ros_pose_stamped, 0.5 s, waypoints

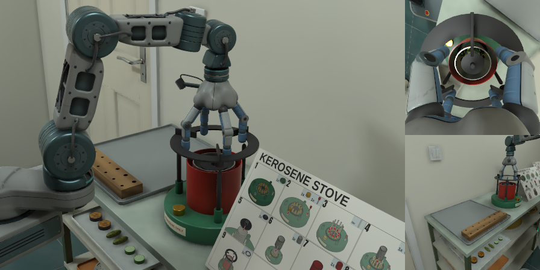R 478 -302 232, 0 0 -100, 88 -48 0, 132, tips 0 -76 160, 75 0 160, 0 74 160, -75 0 160. Camera -439 -1031 752, 70 59 -40, 65 -76 2
pose: {position: {x: 0.4775, y: -0.3021, z: 0.2318}, orientation: {x: 0.861, y: 0.509, z: -0.001, w: 0.002}}
gripper: {position: 0.1315}
thumb: {thumb_x: 0.0000, thumb_y: -0.0763, thumb_z: 0.1599}
index: {index_x: 0.0753, index_y: 0.0000, index_z: 0.1599}
middle: {middle_x: 0.0000, middle_y: 0.0743, middle_z: 0.1601}
ring: {ring_x: -0.0751, ring_y: 0.0000, ring_z: 0.1598}

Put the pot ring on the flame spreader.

pose: {position: {x: 0.4782, y: -0.3025, z: 0.2056}, orientation: {x: 0.861, y: 0.509, z: -0.001, w: 0.002}}
gripper: {position: 0.1604}
thumb: {thumb_x: 0.0000, thumb_y: -0.1182, thumb_z: 0.1408}
index: {index_x: 0.1283, index_y: 0.0000, index_z: 0.1319}
middle: {middle_x: 0.0000, middle_y: 0.1282, middle_z: 0.1321}
ring: {ring_x: -0.1271, ring_y: 0.0000, ring_z: 0.1320}
